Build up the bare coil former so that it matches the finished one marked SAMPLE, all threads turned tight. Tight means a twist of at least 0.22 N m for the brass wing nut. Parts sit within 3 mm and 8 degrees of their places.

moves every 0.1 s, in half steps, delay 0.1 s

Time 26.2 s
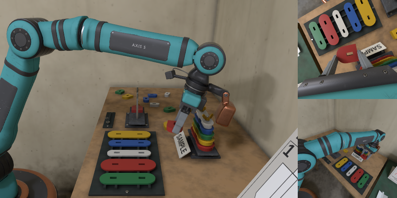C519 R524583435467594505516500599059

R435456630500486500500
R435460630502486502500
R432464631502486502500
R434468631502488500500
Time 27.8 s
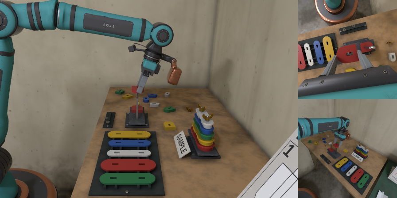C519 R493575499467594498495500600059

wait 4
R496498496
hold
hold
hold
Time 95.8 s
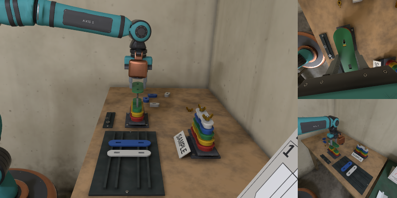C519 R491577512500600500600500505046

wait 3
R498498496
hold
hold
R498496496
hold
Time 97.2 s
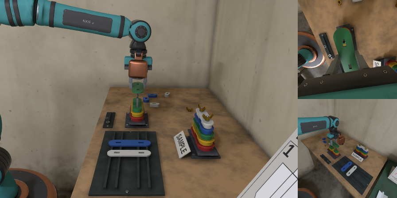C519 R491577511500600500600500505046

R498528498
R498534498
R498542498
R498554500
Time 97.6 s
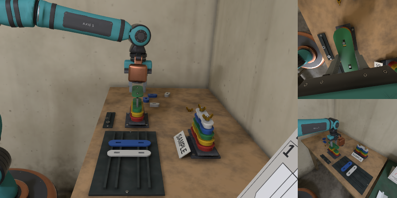C519 R491582511500600500600500505046

R498562500
R498558498
R498542498500500498500
R498524498
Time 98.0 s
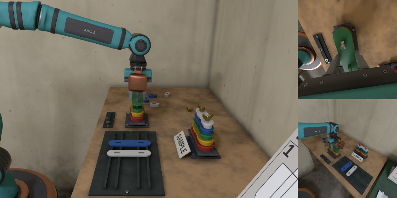C519 R491591511500600500600500505046

hold
hold
hold
R498500500500500500510
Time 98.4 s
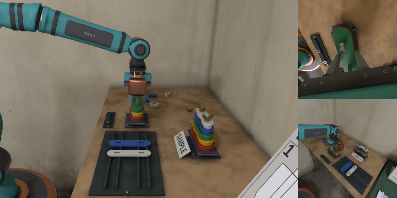C519 R491594511500600500600500505046

hold
hold
hold
R498494498
R498484500
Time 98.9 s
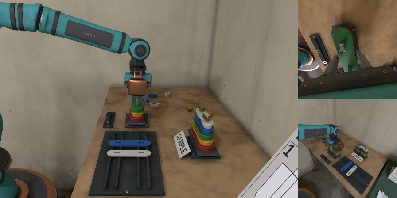C519 R491594511500600500600500505056

R498468504
R503446524
R509430551500498500500
R517434587500496500500
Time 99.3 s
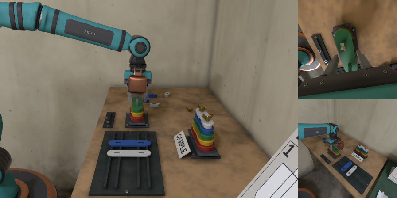C519 R492589513500600500600500505056

R524450616500494500500
R526474634
R528492642502494500508
R529506645
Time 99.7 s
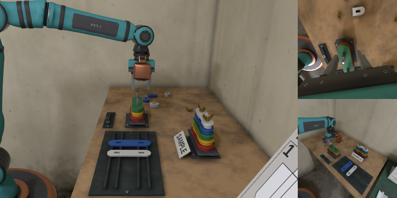C519 R495582528500600499600500508056

R528516645502494500500
R527526645
R528532643502494500500
R527538642
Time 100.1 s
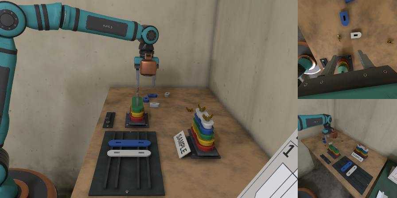C519 R501585554500600499599500511064

R529544640502494500500
R528550638
R525554634502494500500
R524560624
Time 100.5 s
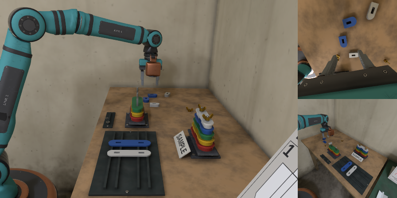C519 R505592576500600499599500514064

R521564608502496498500
R515558579
R508548550
R502532525
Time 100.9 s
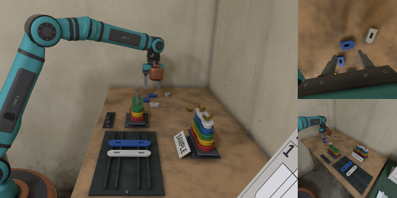C519 R509602593500600500599500516064

R500520510
R500510502
hold
hold
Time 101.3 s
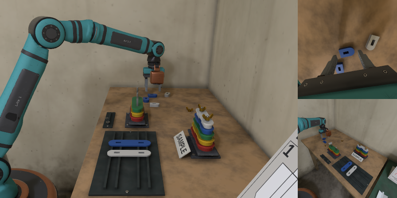C519 R509606595500600500599500516064

hold
R496506497500498500500
R496514497
R496524497
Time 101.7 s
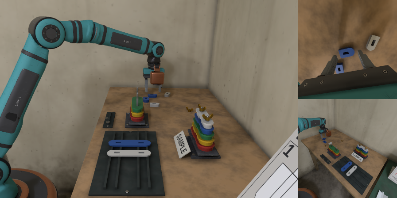C519 R509607595500600500599500516064

R498530498
R498530498
R498526498
hold
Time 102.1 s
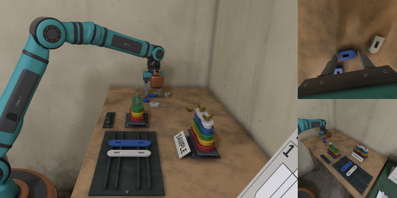C519 R509612595500600500599500517064

hold
hold
R498498500500500500476
hold
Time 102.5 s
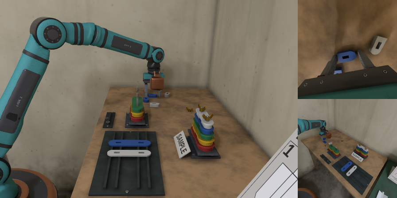C519 R509613595500600500599500517052

hold
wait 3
R498484498
R497468495
R494442485500492500500
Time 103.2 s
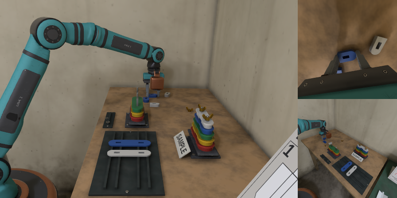C519 R509613595500600500599500517050

R491422470500482500500
R483412444500464500500
R477410422500448500500
R472412400500436500500
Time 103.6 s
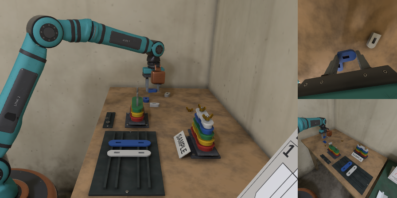C519 R508603591500600500597500525050

R469416386500428500500
R468420376500424500500
R465424372498422499500
R465430368498422499500
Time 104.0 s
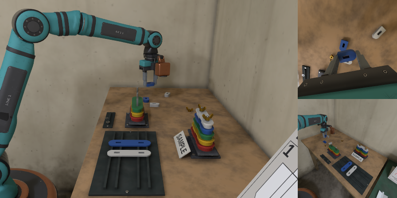C519 R503589572500600500578500563050

R464434364499422499500
R464440363500422500500
R463444362500422500500
R463450365500424500500
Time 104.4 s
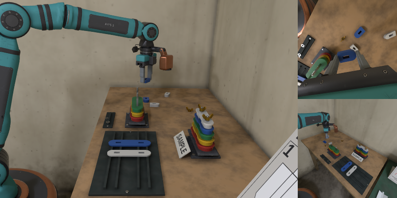C519 R499580553500600500549500587050

R463458368500428500500
R467470380498438501500
R471484398498448500500
R479500424498466500500
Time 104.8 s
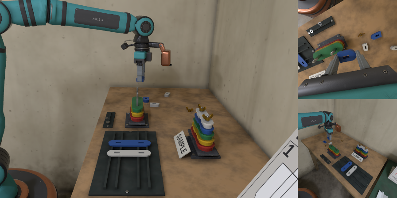C519 R493573530500600501507500600050

R486514449500480500500
R490518472
R494514486
R496508494
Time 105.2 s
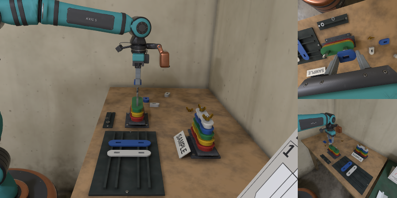C519 R491575523500600500495500600050

hold
hold
hold
hold
R498502500500500496500
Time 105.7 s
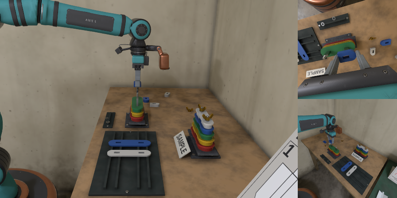C519 R491576522500600500495500600050

R498508500500500494500
R498516498
R498522498
R498532498
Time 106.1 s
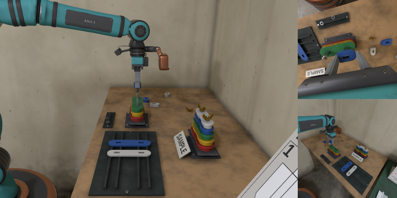C519 R491578522502600500495500600050

R498540498
R498550498
R498558498
R498552498
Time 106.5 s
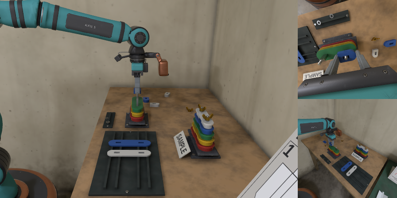C519 R491586522502600500495500600050

R498542498
R498524500
hold
hold
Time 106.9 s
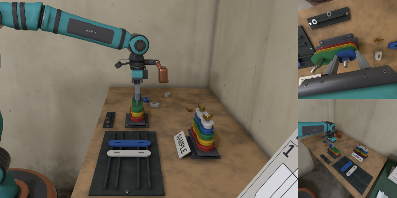C519 R491591522502600500495500600050

hold
R498500498500500498511
hold
hold
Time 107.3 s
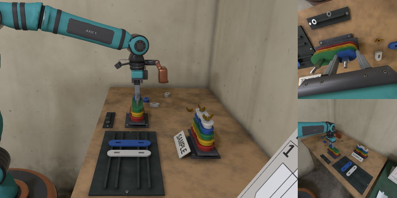C519 R491592522503600500495500600061

hold
R498494498
R498482498
R498464498
R498432500
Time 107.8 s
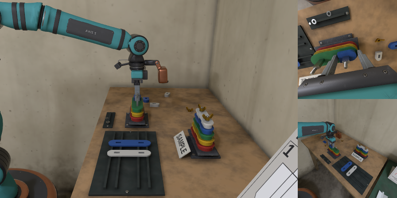C519 R491591522503600500495500600061

R498408502
R501402514
R503418530
R509454564500500502500
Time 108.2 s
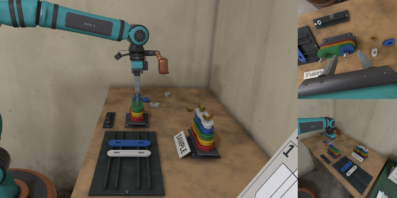C519 R491580523503600500495500600061

R516488597
R518522623
R520544633500498502500
R520560635
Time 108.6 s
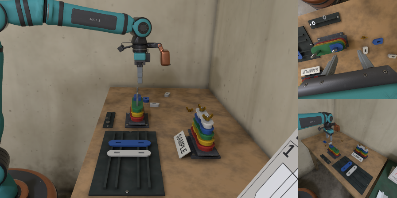C519 R493575536502600500495500600061

R520570631
R519578627502498502500
R519584623
R518590613
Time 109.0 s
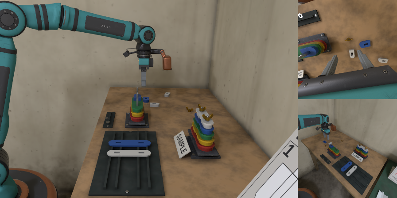C519 R497588559501600499494501600061

R514590597
R510578571
R505560542500500500500
R501538520
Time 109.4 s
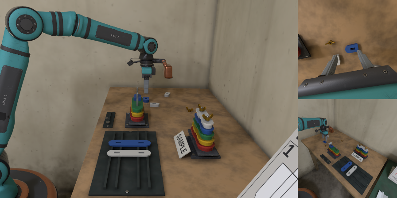C519 R500602574501600500494500600061

R499524508
R498510502502500500500
hold
hold
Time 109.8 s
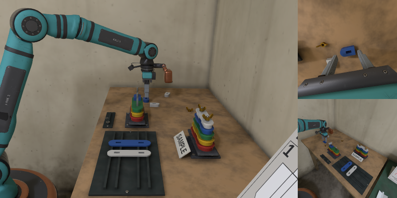C519 R500606576500600500494500600061

R498498498
hold
hold
R498506498
R498516498
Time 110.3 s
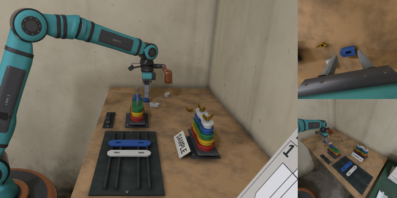C519 R500606576500600500494500600061

R498524500
R498530500
R498528500
R498524498
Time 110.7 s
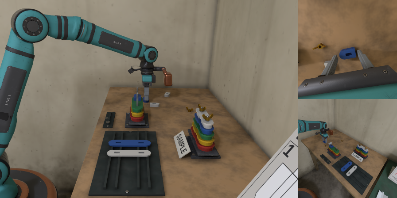C519 R500611576500600500494500600061

R498516498
hold
hold
R498498498500500500479
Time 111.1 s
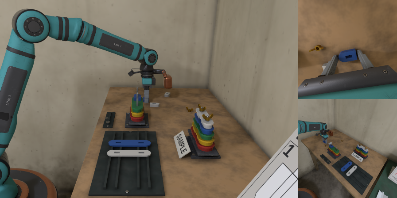C519 R500613576500600500494500600061

hold
hold
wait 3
R498484500
R498466498
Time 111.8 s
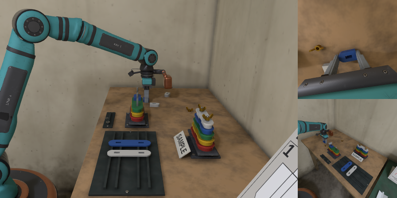C519 R500613576500600500494500600050

R497436490
R495408478
R493390451
R491386427
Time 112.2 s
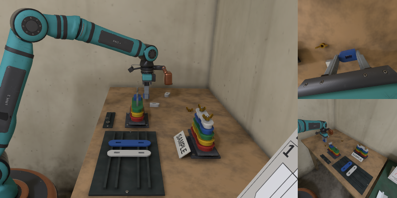C519 R500606575500600500494500600050

R488394403
R485404389500502500500
R484416377
R484424371
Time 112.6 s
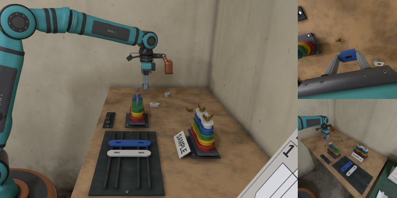C519 R499589562500600501494499600050

R484432367
R484440363
R482450359
R482456357
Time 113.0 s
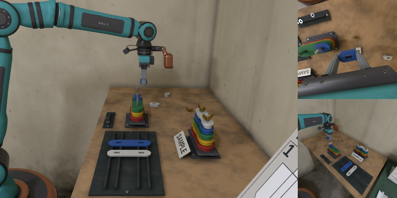C519 R497578541500600501494499600050

R482462355
R482470355
R482484359
R483496373
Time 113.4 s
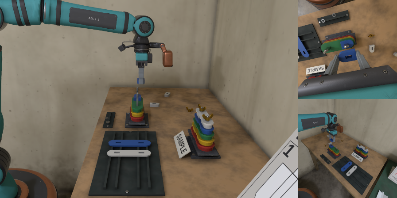C519 R494572519500600501494499600050

R487512403
R491522437
R496522468
R497518486498500500500
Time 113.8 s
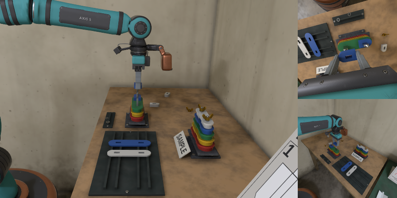C519 R492574501500600501495499600050

hold
hold
hold
hold
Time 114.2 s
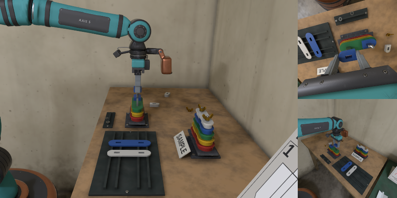C519 R492576500500600500495500600050

R498506500
R498514500
R498522500
R498526500
R498532498
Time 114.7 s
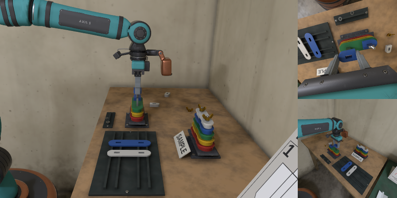C519 R492578500500600500495500600050

R498540498
R498550498
R498556500
R498552498
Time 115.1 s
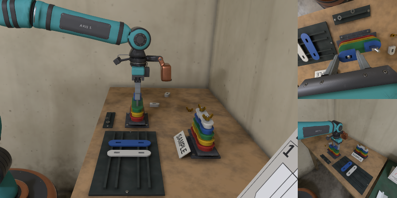C519 R492584500500600500495500600050

R498540500
hold
hold
hold
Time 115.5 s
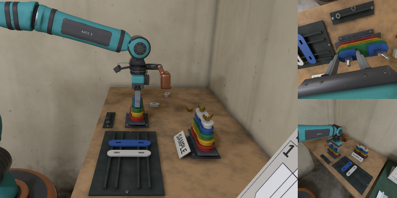C519 R492591500500600500495500600050

hold
R498498498
hold
R498498498500500500511
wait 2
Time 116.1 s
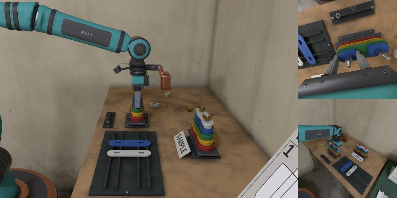C519 R492592500500600500495500600054

hold
R498496500
R498486500
R498470500
R496440498
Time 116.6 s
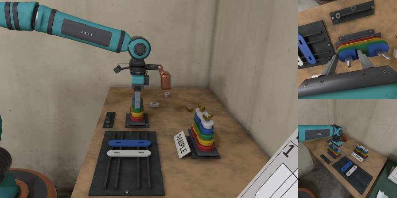C519 R492590500500600500495500600061

R496414492
R495404474
R495410452
R492440419
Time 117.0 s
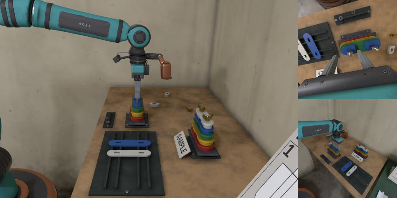C519 R492577497500600500495500600061

R490472393500500500490
R487508377
R487534371
R489556373
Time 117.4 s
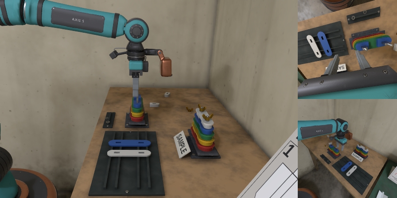C519 R490576480500600500495500600051

R488570379
R490582385
R490590395
R491594415
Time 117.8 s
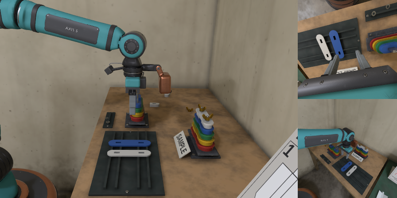C519 R489586463500600500495500600051

R491594437
R494578464
R497558482
R498536494
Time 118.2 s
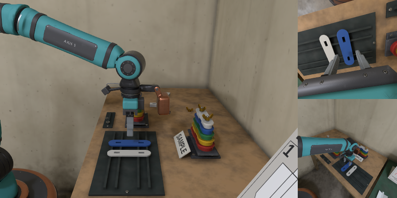C519 R488601453500600500495500600051

R498520498
R498510500500502500500
R498504500
hold
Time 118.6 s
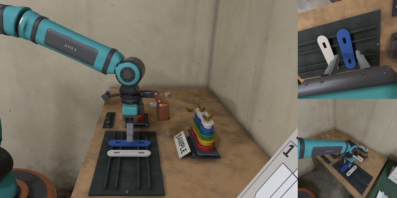C519 R488604453500600500495500600051

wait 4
R498498502
hold
hold
hold
R498504500
R498512500
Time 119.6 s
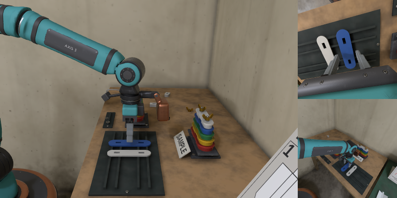C519 R488604453500600500495500600051

R498524500
R496530500
R498528502
R498522502
